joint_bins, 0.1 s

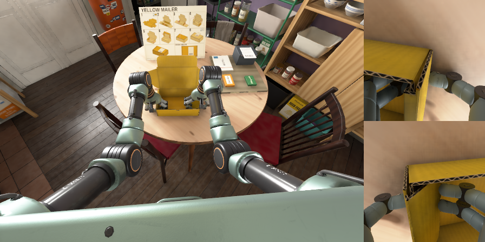R joints 33 -12 74 -1 -101 -81, 596 -111 782, 8 17 -98, 6 98 17, 34, tips 0 -27 128, 12 25 129, -12 24 130. L joints 35 -13 65 0 -96 -83, 607 81 761, 7 -19 -98, 2 98 -19, 6, tips 0 13 129, 12 -11 129, -12 -11 129. Torso joints 647. Base. Camera 122 -6 1395, 54 -4 -84, -8 -100 0

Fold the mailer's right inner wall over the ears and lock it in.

127 129 128 129 129 128 49 128 129 128 128 128 128 128 127 128 128 128 128 128 128 128 8 128 128 128 128 128 128 128 128 128 128 128 128 128
